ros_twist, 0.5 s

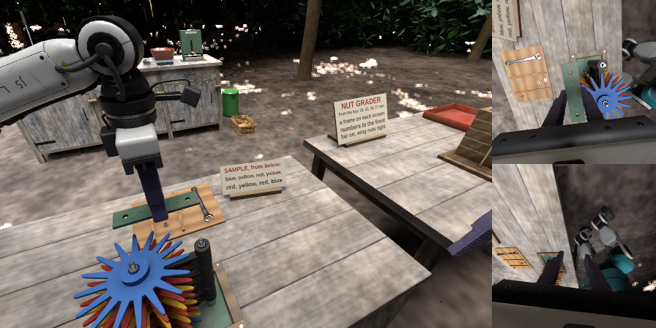R 415 -191 263, -26 43 -87, -86 -51 0, 50. L 380 287 242, 0 0 -100, -71 -71 0, 35. Base. Camera 153 31 533, 78 29 -55, 35 -94 0

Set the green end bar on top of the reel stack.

right_twist: {linear: {x: 0.000, y: 0.000, z: 0.000}, angular: {x: 0.00, y: 0.00, z: 0.00}}
right_gripper: {position: 0.050}
left_twist: {linear: {x: -0.017, y: -0.018, z: 0.003}, angular: {x: 0.00, y: -0.01, z: 0.00}}
left_gripper: {position: 0.024}
cmd_vel: {linear: {x: 0.000, y: 0.000}, angular: {z: 0.000}}
